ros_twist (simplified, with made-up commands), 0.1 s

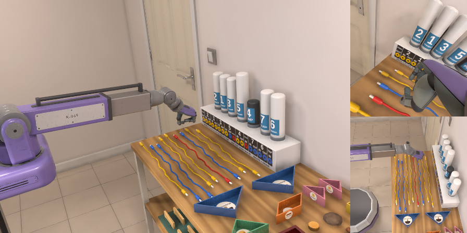R 795 134 88, 0 24 -97, 100 -2 -1, 6, tips 17 30 104, 18 66 105, 6 36 87, -9 32 78, -18 32 71. Base. Camera 124 -1255 767, 37 85 -38, 89 -44 -11

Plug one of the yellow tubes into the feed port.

twist: {linear: {x: 0.082, y: 0.137, z: -0.113}, angular: {x: 0.16, y: 0.01, z: 0.03}}
gripper: {position: 0.007}
thumb: {thumb_x: 0.000, thumb_y: 0.000, thumb_z: 0.000}
index: {index_x: 0.000, index_y: 0.000, index_z: 0.000}
middle: {middle_x: 0.000, middle_y: 0.000, middle_z: 0.000}
ring: {ring_x: 0.000, ring_y: 0.000, ring_z: 0.000}
little: {little_x: 0.000, little_y: 0.000, little_z: 0.000}
cmd_vel: {linear: {x: 0.000, y: 0.000}, angular: {z: 0.00}}
